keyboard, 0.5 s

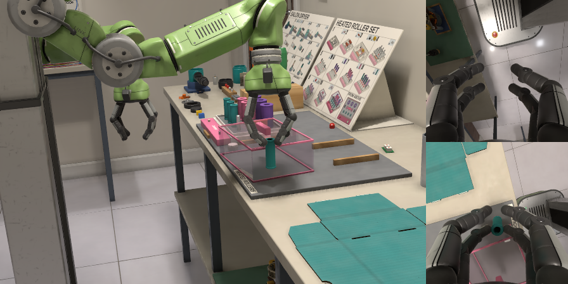R 94 345 1129, -1 97 -25, -100 0 5, 13, tips 18 -15 147, 18 14 147, -18 17 148, -18 -17 148. L -234 424 1509, 0 100 0, -100 0 6, 40, tips 18 28 147, 18 -28 147, -18 -28 147, -18 28 147. Base. Camera 1245, -2 29 96, 100 6 0

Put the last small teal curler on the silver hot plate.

R> d46 r48 w84 i10 middle 0 -3 -1 ring 0 3 -2
